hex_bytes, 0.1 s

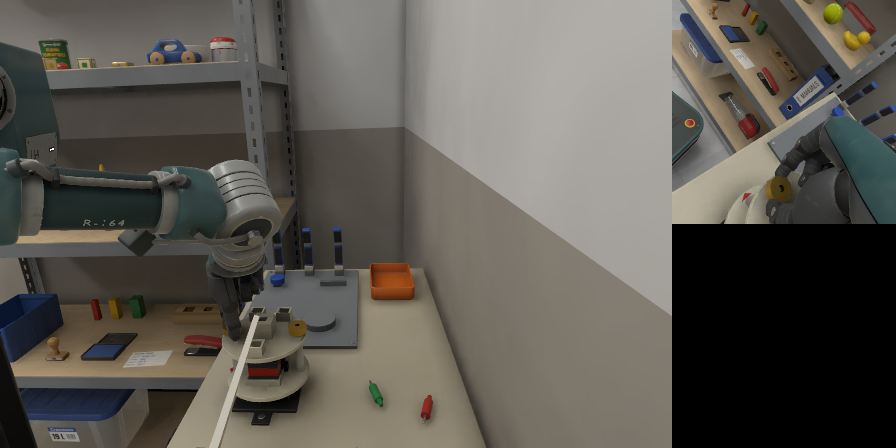R -158 295 494, -1 100 1, -37 -2 93, 9, tips 13 30 124, 17 63 125, 7 44 72, -10 41 64, -21 41 57. Base. Camera 397, -1 30 95, 100 4 0

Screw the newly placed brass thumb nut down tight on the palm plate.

800800800800800800FFF7E17418307EC8BF82F800800800800800800800800800800800800
